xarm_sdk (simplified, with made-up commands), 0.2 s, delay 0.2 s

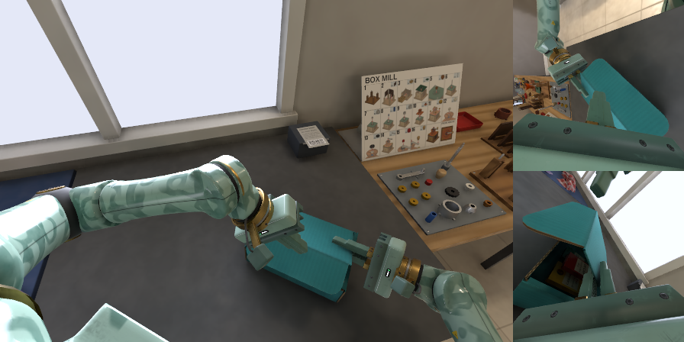R 446 -19 117, 17 96 -20, 51 9 86, 8. L 366 53 194, 22 -61 -76, -27 71 -65, 0. Base. Head 25 46. Camera 127 34 630, 63 29 -72, 42 -91 0
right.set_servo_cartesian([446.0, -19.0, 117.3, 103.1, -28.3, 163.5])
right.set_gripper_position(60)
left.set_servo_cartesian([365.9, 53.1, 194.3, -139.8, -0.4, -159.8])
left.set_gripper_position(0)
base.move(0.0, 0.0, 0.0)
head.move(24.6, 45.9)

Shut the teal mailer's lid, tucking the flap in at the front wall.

right.set_servo_cartesian([446.2, -19.4, 116.5, 103.3, -28.5, 163.3])
right.set_gripper_position(44)
left.set_servo_cartesian([346.5, 13.2, 149.4, -145.0, 0.4, -151.0])
left.set_gripper_position(2)
base.move(0.1, 0.0, 0.0)
